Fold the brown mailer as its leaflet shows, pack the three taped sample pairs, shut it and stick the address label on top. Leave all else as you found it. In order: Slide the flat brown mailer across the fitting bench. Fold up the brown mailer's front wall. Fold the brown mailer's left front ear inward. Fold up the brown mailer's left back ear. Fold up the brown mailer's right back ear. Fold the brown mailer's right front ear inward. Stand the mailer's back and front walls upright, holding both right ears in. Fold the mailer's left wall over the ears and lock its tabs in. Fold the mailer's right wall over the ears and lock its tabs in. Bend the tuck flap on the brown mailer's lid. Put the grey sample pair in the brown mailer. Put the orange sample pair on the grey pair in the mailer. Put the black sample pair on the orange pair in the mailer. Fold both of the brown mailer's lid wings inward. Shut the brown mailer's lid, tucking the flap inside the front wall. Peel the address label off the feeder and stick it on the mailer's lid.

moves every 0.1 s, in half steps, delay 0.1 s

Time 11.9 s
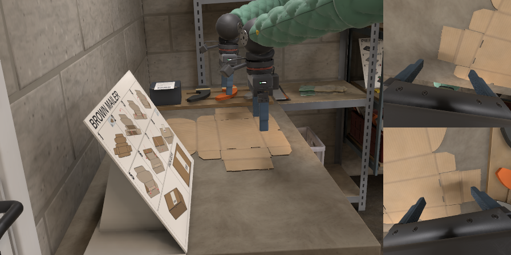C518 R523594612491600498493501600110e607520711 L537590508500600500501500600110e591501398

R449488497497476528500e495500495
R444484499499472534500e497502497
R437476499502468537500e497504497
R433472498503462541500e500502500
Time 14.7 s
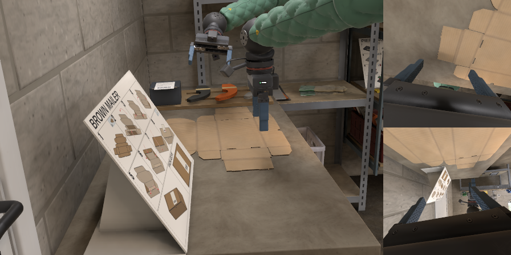C518 R511569591489555418596526505110e612512716 L537590508500600500501500600110e591500398

R519560545551438548500
R513554553549440542500e476500482
R508548560548442537500e473504478
R503542563546444531500e476504480
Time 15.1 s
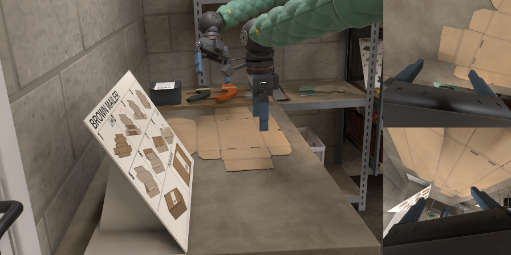C518 R513582602500579439571543556110e610511714 L538591508500600500501500600110e591501398

R499534565545448527500e476500480
R497528563541452522500e476502480
R494522560538456516500e476500480
R491516558535460513500e478502481
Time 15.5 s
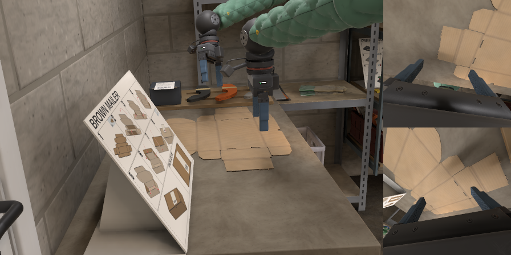C518 R512589616502594466537531588110e608510713 L538590508500600500501500600110e591501398

R490510555532464512500e481506483
R491506550529468508500e481506483
R493502543527474507500e478502481
R494498537522478504500e481504483
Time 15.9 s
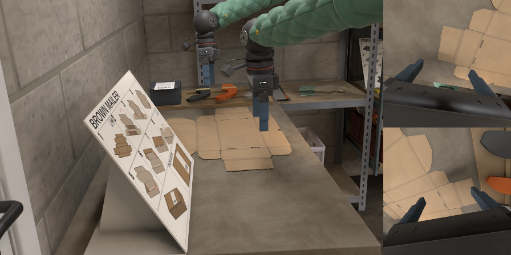C518 R510591627501599487513512598110e606510712 L537590508500600500501500600110e591500398

R494498531519482503500
R495498526515486502500
R497496518511490503500
R498494509507494502500
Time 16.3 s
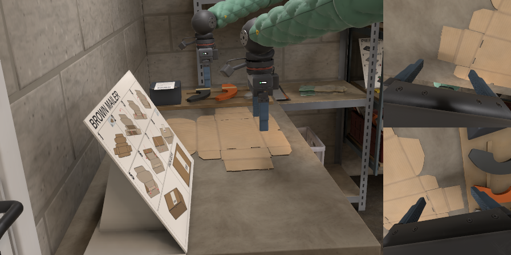C518 R508591633500600499502501600110e606509711 L537590508500600500501500600110e591500398

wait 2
R504498499
hold
R504496499
R505494496
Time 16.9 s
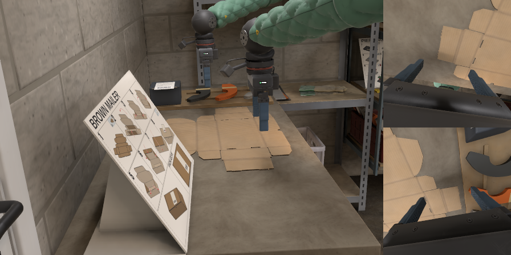C518 R508591633500600500501500600110e606509711 L537590508500600500501500600110e591500398

hold
hold
R502500499500500500460 L498500499500500500460
R502516499500500500460 L466516499500500500460
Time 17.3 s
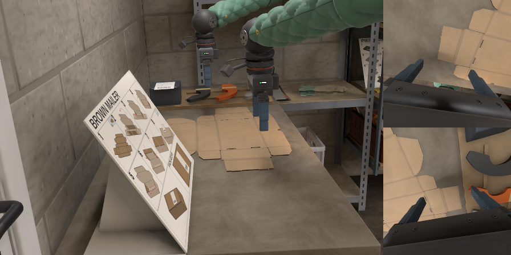C518 R509591633500600500501500600110e606508711 L537590508500600500501500600110e591500398

R502534499500500500460 L432534500500500500460
R502544499500500500460 L411548500500498500460
R502546499500500500460 L409556500501498502460e459534555
R504546499500500500460 L409568500501500502460e457538562
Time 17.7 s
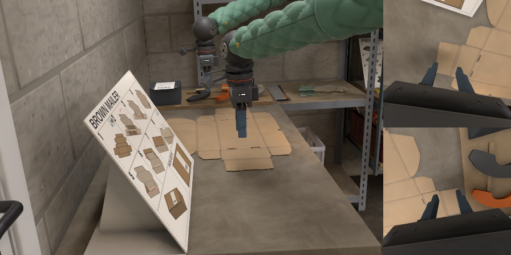C518 R509600633500600500501500600023e605513710 L520601508501600500500500600025e585506406

R504542499500500500478 L413570499501500502475e459546563
R504542501 L442548500
R504544499 L481520499
R506546498 L504522499
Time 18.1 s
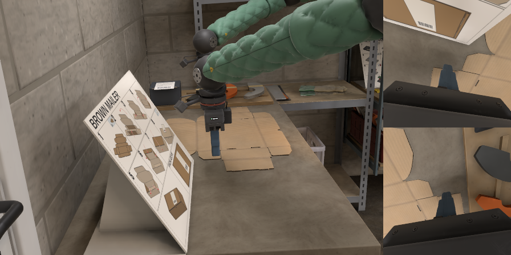C518 R509609633501600500501500600000e604516709 L508611508501600500500500600000e580511413

R510552497 L510544497
R516544498 L516544498
R522528498 L522526498
R539512499 L539512498e502510499
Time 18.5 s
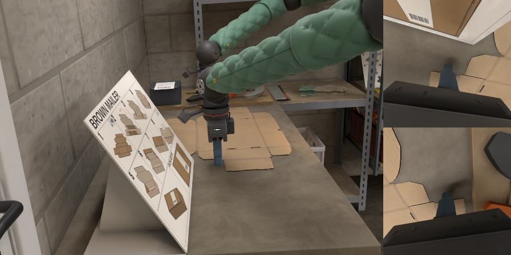C518 R511619633500600500501500600000e604521708 L510619508500600500500500600000e580515414

R556502499 L553502498e507502490
R566502498 L564502499e509504487
R566502498 L566502498
R564502499 L564502499
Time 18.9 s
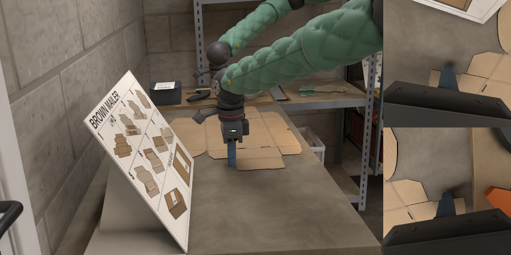C518 R523619633499600500501500600000e611520714 L522619508499600500500500600000e584515408

R562502497 L558502499
R547502497 L543502496
R531498498 L529498498
R516484498 L514482498
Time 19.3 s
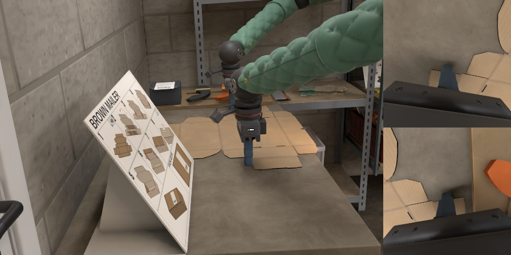C518 R532619633499600500501500600000e616520718 L531619508499600500500500600000e587515405

R506466492501500496540e485486490 L507464504500502500500e491484507
R506454455500500485540 L534452534501502512500
R515456413501500473540 L569454568501500525500
R525464387501500465540 L590462585501500533500
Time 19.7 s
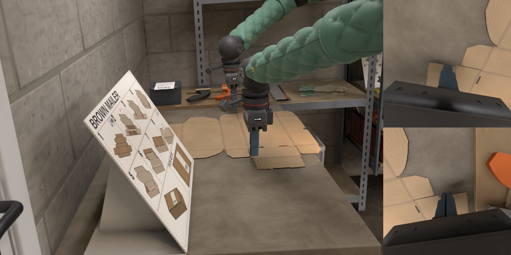C518 R534612624510599500501500600023e610518713 L538611515491600500501500600000e586512405

R525472387501500465540 L588470586501500533500e471506539
R524484385499500465540 L591482589501500533500
R523492381498500463540e415524403 L595492594499500534500
R524498385500500463529 L596502592501500533500
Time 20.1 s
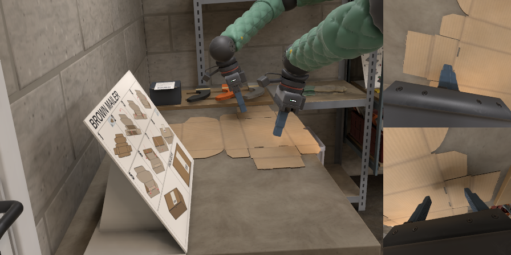C518 R539609600535594499501500600101e594521697 L557608534467594500501500600000e579515415

R526498383500500463500 L596502592501500535500
R526500385501500465500 L595504590501500535500e453562615
R525498389499500467500 L595504590499500535500e454564633
R519496418499500473500 L593514588499500534500e464576639
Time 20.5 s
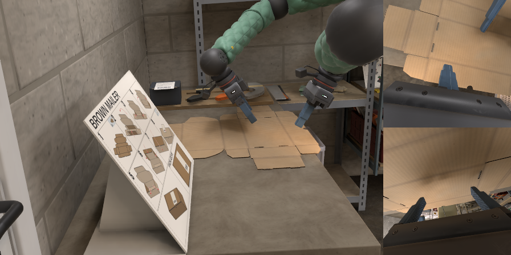C518 R543609579556583500501499600110e583526682 L574608551447585501501500600000e572525432

R511498449500500484500 L586526580500500529500e479582634
R506498478 L556534551501500518500e493558587
L522534521500500508500
R503496497500500500500 L506522500
